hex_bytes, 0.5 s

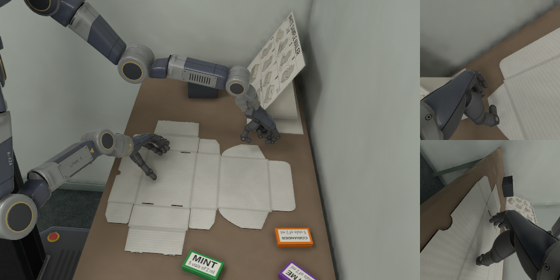R -123 876 981, 64 77 -3, 12 -6 99, 90, tips 15 -5 124, 21 99 125, 4 100 125, -12 100 122, -28 100 105. L 186 865 1076, -17 99 -2, -98 -17 -11, 29, tips 16 -17 107, 16 -77 107, 6 -44 75, -10 -40 66, -21 -39 60. Base. Camera 895, 3 62 78, 100 -4 0

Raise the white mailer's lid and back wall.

87F7EF8888008008000FC8008008008008008008008008008008008008008008007FE8057FD800800800B2E800800800800800800800800800800800800800800800800800800
